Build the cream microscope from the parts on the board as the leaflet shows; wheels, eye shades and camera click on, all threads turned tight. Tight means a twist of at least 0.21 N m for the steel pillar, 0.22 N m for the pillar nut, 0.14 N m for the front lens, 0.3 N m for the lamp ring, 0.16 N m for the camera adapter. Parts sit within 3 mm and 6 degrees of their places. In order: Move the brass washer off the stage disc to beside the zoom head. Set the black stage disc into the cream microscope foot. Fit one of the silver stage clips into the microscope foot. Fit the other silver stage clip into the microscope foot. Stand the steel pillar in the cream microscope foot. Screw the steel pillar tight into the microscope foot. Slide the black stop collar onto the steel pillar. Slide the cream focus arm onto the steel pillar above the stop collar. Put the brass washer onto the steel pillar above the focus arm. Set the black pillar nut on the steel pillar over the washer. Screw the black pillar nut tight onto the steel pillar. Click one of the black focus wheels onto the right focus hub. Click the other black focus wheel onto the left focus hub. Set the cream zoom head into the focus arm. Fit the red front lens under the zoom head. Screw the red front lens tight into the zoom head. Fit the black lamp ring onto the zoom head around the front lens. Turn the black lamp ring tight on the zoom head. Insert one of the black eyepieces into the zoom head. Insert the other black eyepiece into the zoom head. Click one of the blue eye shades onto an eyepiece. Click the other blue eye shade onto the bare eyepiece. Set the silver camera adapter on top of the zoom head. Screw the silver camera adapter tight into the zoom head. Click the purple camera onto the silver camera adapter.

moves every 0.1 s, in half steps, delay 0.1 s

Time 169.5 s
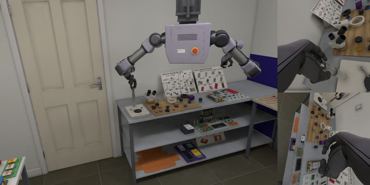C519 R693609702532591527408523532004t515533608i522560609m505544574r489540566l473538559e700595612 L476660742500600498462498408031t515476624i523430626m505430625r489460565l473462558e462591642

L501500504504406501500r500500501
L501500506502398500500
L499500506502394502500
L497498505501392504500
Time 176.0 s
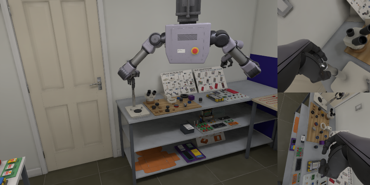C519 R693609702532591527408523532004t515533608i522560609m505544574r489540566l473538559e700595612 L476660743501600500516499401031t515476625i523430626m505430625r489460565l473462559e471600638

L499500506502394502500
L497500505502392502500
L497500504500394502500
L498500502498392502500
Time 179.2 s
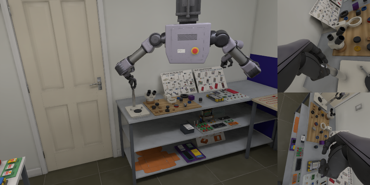C519 R693609702532591527408523532004t515533608i522560609m505544574r489540566l473538559e700595612 L476660742499600500431499428016t516469624i522440625m505436625r488458556l472461551e461588649

L494500499498594498500t499485495i500507497m500508497l500499499
L496500499498600498500t499484495i499508497m500509497
L498500500498574498500t500483494i499509497m500510496
L500500500498544500500t500481494i499510497m500511496
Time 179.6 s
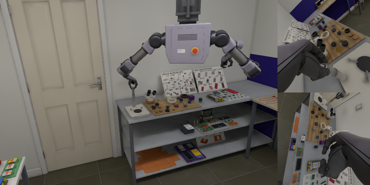C519 R693609702532591527408523532004t515533608i522560609m505544574r489540566l473538559e700595612 L476660742501600500401501484015t515468624i522440625m505436625r488457555l472460551e471592666

L500500500500528500500t501480493
L500500500500522500500
L500500502498522500500t501481494i499509497
L502500502498522502500t500483494i499507497m500510496
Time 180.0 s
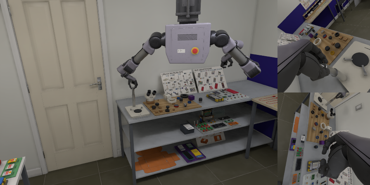C519 R693609702532591527408523532004t515533608i522560609m505544574r489540566l473538559e700595612 L475660742501600500400501503015t515468624i522440625m505436625r488457555l472460551e476592673

L502500500500514502500t501482494i499508497
L502500500500506500500
Lt500484495i500507498m500509497
Lt500486496i500505499m500508497
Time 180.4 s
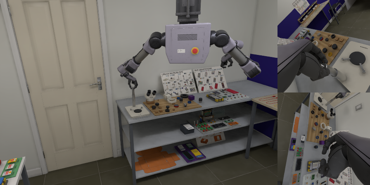C519 R693609702532591527408523532004t515533608i522560609m505544574r489540566l473538559e700595612 L475660742500600500400500510016t515469624i522440625m505436625r488457555l472460551e478592675

Lt500488497m500507498
L502500500500498500500t500495499i500502499m500503499
L502500500500496500500t500500499i500500499m500499500
L500500500500496500500t500500499i500499500
L500502500500492500500i500499500m500499500
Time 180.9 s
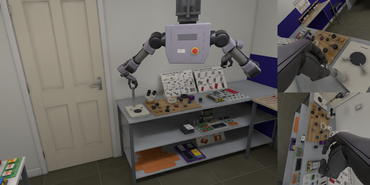C519 R693609702532591527408523532004t515533608i522560609m505544574r489540566l473538559e700595612 L476660742500600500400500507019t515471624i522439625m505435625r488457555l472460551e477592674

L500502500500470500500t501500500i500499500m500499500
L500500500500444500500t500502500i500497500m500497500
L500500500500420502500t500506500i501492500m500494500r500501502l500501502
L502500502500404500500t500505500i501491500m500494500r500503506l500501504
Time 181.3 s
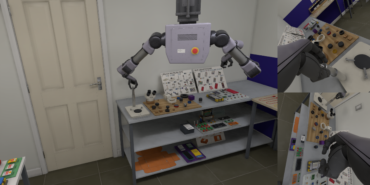C519 R693609702532591527408522532004t515533608i522560609m505544574r489540566l473538559e700595612 L475660742499600499405499469024t515473624i522435625m505432625r488457556l472460551e469591662

L504500501502402498500i501494500m500497500r500503506l500501505
L504500501502410500500i500498500r500502507l500501505
L504500501502412500500m500502500r500501505l500501504
L504500503502414500500l500501504
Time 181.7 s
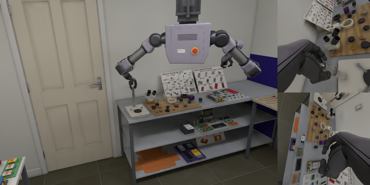C519 R693609702532591527408522532004t515533608i522560609m505544574r489540566l473538559e700595612 L476660742500600498447498415032t515477624i523430625m505429625r489460564l473461557e461589646

L503500505504416501500r500500502
L503498505504408501500
L501500504502400500500
L499500506502398502500
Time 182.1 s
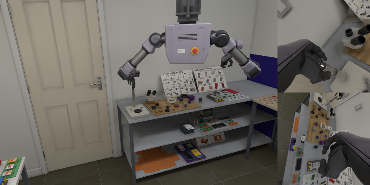C519 R693609702532591527408523532004t515533608i522560609m505544574r489540566l473538559e700595612 L476660743502600499513498401032t515477624i523430625m505430625r489460566l473462559e470599639

L499498506501394504500
L497500504499390504500
L497500504499392504500
L497500504499394504500
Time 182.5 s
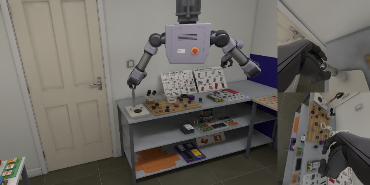C519 R693609702532591527408523533004t515533608i522560609m505544574r489540566l473538559e700595612 L476660744502600500580499440032t515477624i523430625m505430625r489460566l473462559e491613646

L496500501499392504500
L498498502497404504500
L498498500498422502500
L498498500498452502500
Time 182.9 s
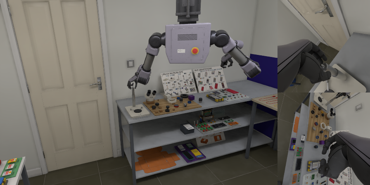C519 R693609702532591527408523533004t515533608i522560609m505544574r489540566l473538559e700595612 L475660744501600501600499506032t515477624i523430625m505430625r489460566l473462559e504613663

L500498500498482502500
L500500498
hold
hold
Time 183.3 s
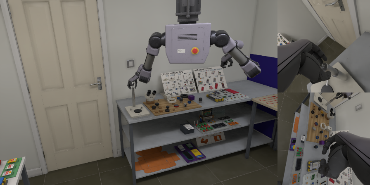C519 R693609702532591527408523532004t515533608i522560609m505544574r489540566l473538559e700595612 L475660744501600500599500514032t515477624i523430625m505430625r489460566l473462559e505613665

hold
L500500502t500498500i500502500m500503500
L498500502500500502500t500496500i500504500m500505500
Lt500496500m500505500
L500500500500504500500t500496500i500504500m500505500
L500500500500508500500t500501500i500504500m500505500
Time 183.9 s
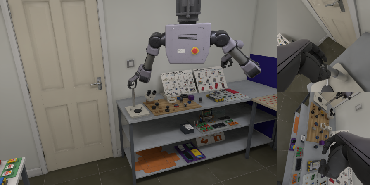C519 R693609702532591527408523532004t515533608i522560609m505544574r489540566l473538559e700595612 L475660744500600499599500514024t515474624i522433625m505435625r489460566l473462559e505613665

L500500500500514500500i500504500m500505500
L502500500500532500500i500504500m500500499
L502502500500550500500i500504500m500499499
L502502498500568500500i500504500
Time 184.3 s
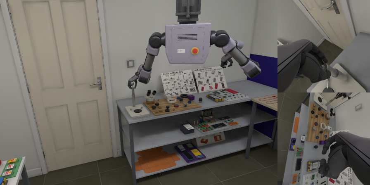C519 R693609702532591527408523532004t515533608i522560609m505544574r489540566l473538559e700595612 L475660744500600499600500495022t515475624i522438625m505437625r489460566l473462559e503614659

L502500498502582498500i500504500
L502500498500588498500t500499500i500500499
L502500498500588498500t501483496i499507497m500507498r500500499l500500499
L505500497500588498500t503468489i499515494m500514494r500500497l500500497
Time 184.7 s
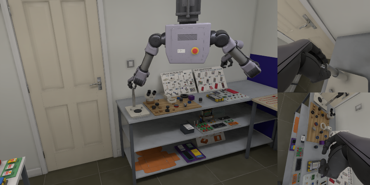C519 R693609702532591527408522532004t515533608i522560609m505544574r489540566l473538559e700595612 L476660744499600499579500439021t515475624i522439625m505437625r489460566l473462559e489612645

L503500495500584498500t505459481i498520492m500519491
L501498496502570498500t504463482i498521491r500500497
L500498498502550498500t504462482i498523491m500520490r500500497l500500498
L500498498500542498500i498523490l500500498
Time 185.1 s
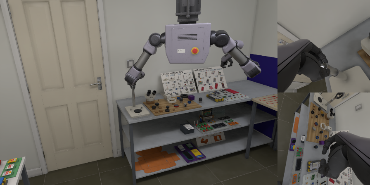C519 R693609702532591527408522532004t515533608i522560609m505544574r489540566l473538559e700595612 L476660743499600500534500406015t516469623i522440625m505438625r489460562l473462557e475604638

L498500498498540498500r500500497l500500498
L498500498498542500500t504462481r500499497l500500498
L498500498500540500500
L498500498500540498500m500520490r500499498l500499498
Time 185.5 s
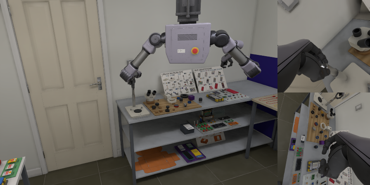C519 R693609702532591527408523532004t515533608i522560609m505544574r489540566l473538559e700595612 L476660743499600500503500400015t516470624i522441625m505438625r488459559l473462554e468598639

L498500498498540498500
L498500498498540500500r500499498l500499498
L498500498500540500500
L498500498500540500500
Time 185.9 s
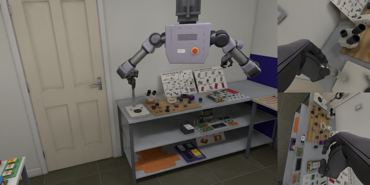C519 R693609702532591527408523532004t515533608i522560609m505544574r489540566l473538559e700595612 L476660743500600500473500404015t516470624i522441625m505438625r488458557l472461552e463592641

L496500497498540500500
L496500497498540500500
L496500497498540500500
L496500497498540500500
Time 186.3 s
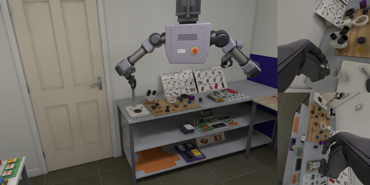C519 R693609702532591527408523532004t515533608i522560609m505544574r489540566l473538559e700595612 L476660743500600500445500417015t516469624i522441625m505438625r488458556l472461551e461588646

L496500497498540500500
L496500497498540500500
L496500497498540500500
L496500497498542500500
